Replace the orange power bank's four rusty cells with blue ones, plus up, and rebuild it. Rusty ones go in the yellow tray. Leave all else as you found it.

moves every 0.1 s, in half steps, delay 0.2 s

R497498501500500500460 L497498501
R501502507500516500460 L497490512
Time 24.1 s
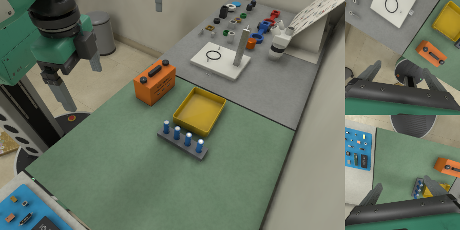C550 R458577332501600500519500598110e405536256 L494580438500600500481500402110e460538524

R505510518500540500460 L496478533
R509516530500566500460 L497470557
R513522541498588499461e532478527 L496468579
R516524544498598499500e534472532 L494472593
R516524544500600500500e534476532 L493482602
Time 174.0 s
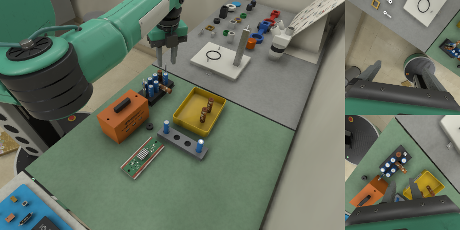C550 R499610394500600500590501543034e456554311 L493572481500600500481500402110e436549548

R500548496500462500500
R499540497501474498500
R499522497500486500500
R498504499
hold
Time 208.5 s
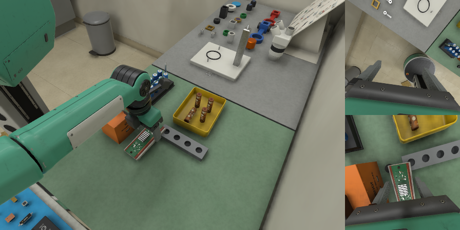C550 R487637345513599504578492437065e428566266 L493572481500600500481500402110e436549548

R498512499
hold
hold
R498498499500500500481
hold
hold
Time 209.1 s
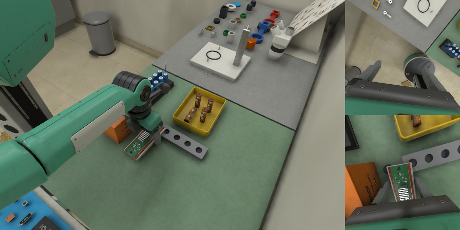C550 R487641345513599504578492437065e428568267 L493572481500600500481500402110e436549548

hold
hold
hold
R498476499
R498450499
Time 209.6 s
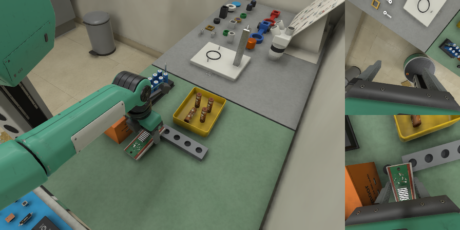C550 R487641345513599504578492437057e428568267 L493572481500600500481500402110e436549548

R499430502
R499422506e501460503
R500420520499498502500e511456514
R501426538
R505442563498500504500
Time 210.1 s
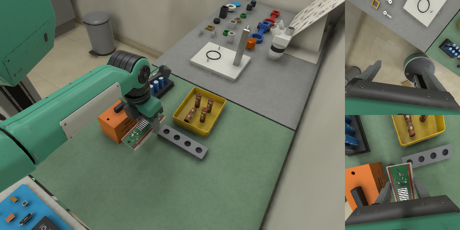C550 R487625346514599505578492438057e427561266 L493572481500600500481500402110e436549548

R505454583498500506500
R506468592497498507500
R506476596498498506500
R506480596498498506500e555484585
R506478596499498506500e551484590
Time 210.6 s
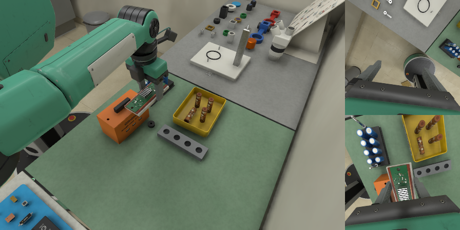C550 R489612367508600502579495439057e440553280 L493572481500600500481500402110e436549548

R504480596499500506500e544488589
R505486594498500506500
R505506585498498506500
R504526571
R501538544501500503500
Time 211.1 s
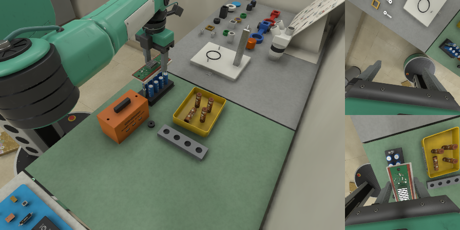C550 R491608394502600500580499440057e453549305 L493572481500600500481500402110e436549548

R499536517
R497522501500500500500
R496506498
hold
hold
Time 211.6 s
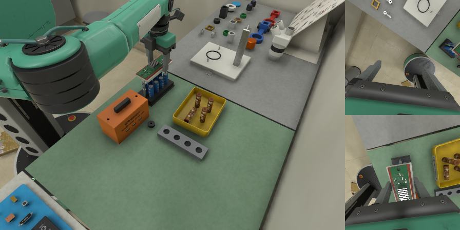C550 R491617402500600500580500440057e457554316 L493572481500600500481500402110e436549548

R501508498
R501520498
R499526497
R498524499
R498514499
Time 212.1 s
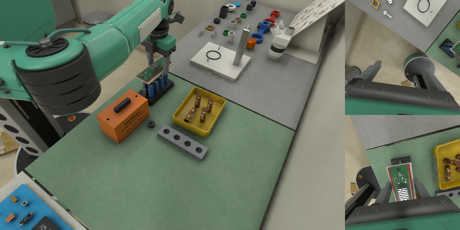C550 R492620403500600500580500440057e457556316 L493572481500600500481500402110e436549548

hold
R498502499
hold
R498500499
R498494499
R498488499503502499500
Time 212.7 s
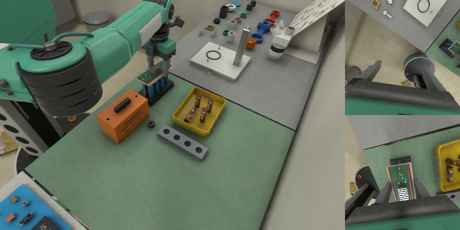C550 R492622403499600499580500440057e458557316 L493572481500600500481500402110e436549548

hold
R498496499
R498504499
R498510499
R498508499
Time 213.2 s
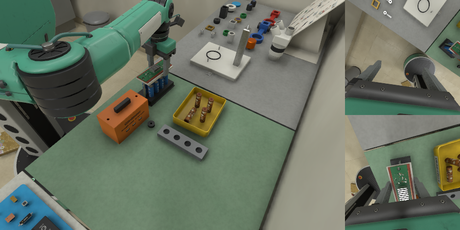C550 R492621403499600500579500439057e458557316 L493572481500600500481500402110e436549548

hold
hold
R498506499504500495500
R498516499507500494500
R498520499
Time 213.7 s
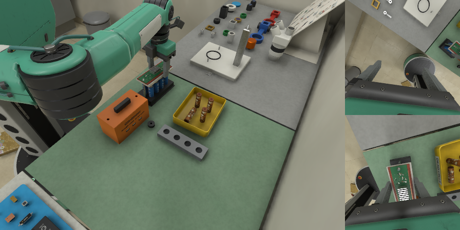C550 R492623403500600500579500439057e458558316 L493572481500600500481500402110e436549548

R498520499
R498518499
R498516499501500498500
R498510499
hold
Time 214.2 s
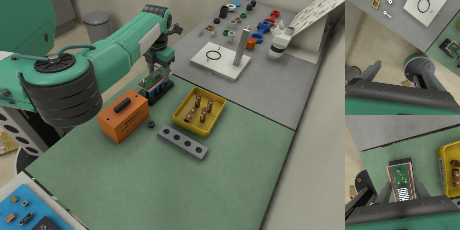C550 R492629403502600503579500439057e457561314 L493572481500600500481500402110e436549548

hold
R496502498500500500515
hold
R498500499
hold
R496494498
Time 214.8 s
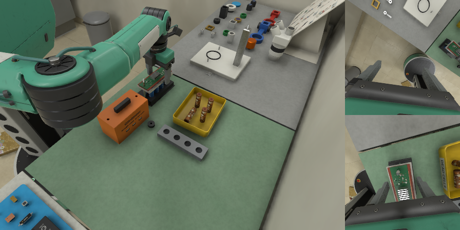C550 R492630403502600503579500439072e457562314 L493572481500600500481500402110e436549548

R496476498
R497454497
R492436488
R485428474500500500460
R473440451499500502460
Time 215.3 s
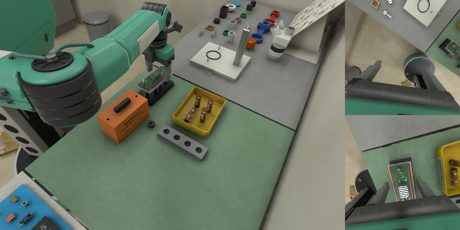C550 R492627403502600503579500439072e457560314 L493572481500600500481500402110e436549548

R460458430497500501460
R453480418497500501479e465484424
R448496414e460490422
R447502412498498504500
R449502412
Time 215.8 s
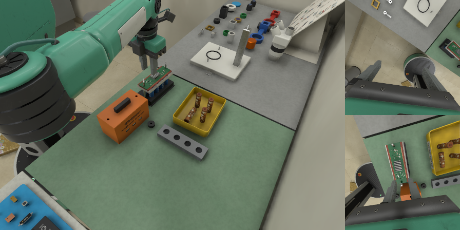C550 R483612388502600502579500439030e451552299 L493572481500600500481500402110e436549548

R450504415
R452504420497500501500
R462502438
R474500458
R486500477499500502500
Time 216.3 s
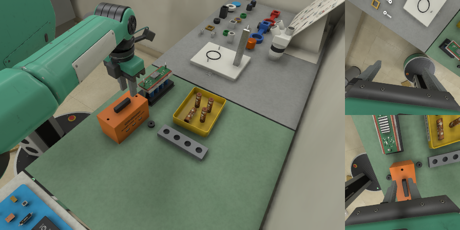C550 R470613365501600501580500440030e436552277 L493572481500600500481500402110e436549548

hold
hold
hold
R497514501 Le502494501
R496530500
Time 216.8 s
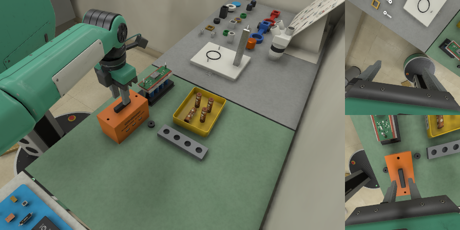C550 R467613359500600500580500440030e432553272 L493572481500600500481500402110e436549548

R496536500
R496532498
R498516499
hold
hold
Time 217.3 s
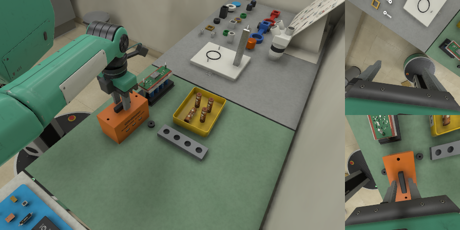C550 R466621359500600500580500440030e433556272 L493572481500600500481500402110e436548548

R498498499500500500476
hold
hold
hold
hold
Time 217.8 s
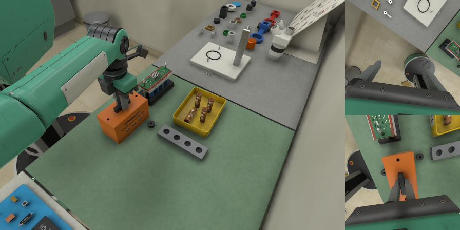C550 R466621359500600500580500440013e433556272 L493572481500600500481500402110e436548548

hold
R497474497
R499448497
R498426499
R499414502
R503412508e501454513
R510416517e508452523
